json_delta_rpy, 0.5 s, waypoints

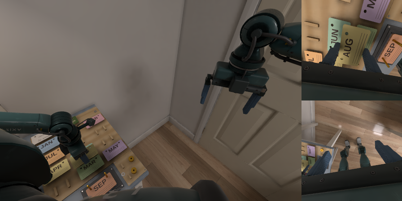R 464 -74 335, 0 0 -100, 0 -100 0, 110. L 265 385 69, 0 0 -100, -49 -87 -1, 57. Base. Head 20 43. Camera 107 29 629, 69 25 -68, 34 -94 0

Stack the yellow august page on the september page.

{"right": {"position": {"x": 0.1, "y": -0.1, "z": 0.2}}, "left": {"position": {"x": -59.8, "y": -107.3, "z": 8.0}, "rotation": {"roll": -0.1, "pitch": 0.1, "yaw": 0.0}, "grip": 0.43}, "head": {"pan": -0.1, "tilt": 0.0}}
